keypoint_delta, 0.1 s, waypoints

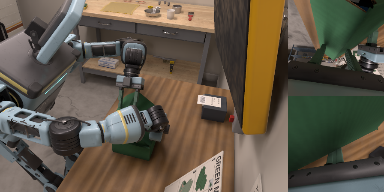R 85 754 741, 12 87 48, 24 -50 83, 0. L -52 640 788, -10 77 -64, 95 -11 -28, 54. Base. Camera 803, 2 60 80, 100 -3 0

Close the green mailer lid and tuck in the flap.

R500499499500501501500501501 L501499499495502502503499499 B500500500
